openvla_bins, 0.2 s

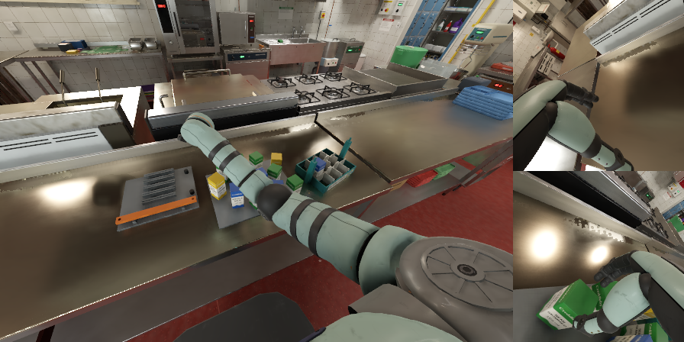R -137 -54 666, -3 71 70, 42 -63 65, 52, tips 12 7 104, 17 72 105, 4 72 105. L -618 90 215, -3 71 71, 88 35 -32, 81, tips 13 10 103, 18 -89 104, 3 -90 105. Base. Head -22 41. Camera 568, 3 -71 -71

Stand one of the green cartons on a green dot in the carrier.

128 135 134 128 128 128 166 128 128 128 128 128 128 128 128 128 128 128 128 128 128 128 255 128 128 128 128 128 128 128 128 128 128 128 128 128 128
